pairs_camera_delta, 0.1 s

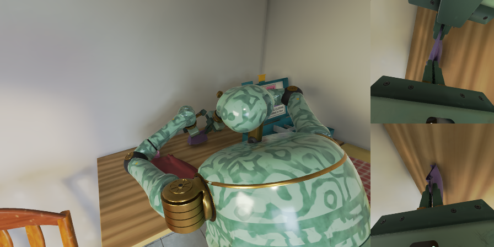R 120 44 1030, -41 59 70, 40 80 -45, 5. L 48 49 982, 20 40 90, 39 81 -44, 3. Base. Camera 544, -8 -91 -40

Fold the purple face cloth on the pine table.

R: position x=+1 y=+3 z=-2 grip=+2 | L: position x=+1 y=+3 z=-2 rotation rx=+0.0 ry=-0.1 rz=+0.0 grip=-3 | base forward=+0 left=+0 turn_left=+0.0
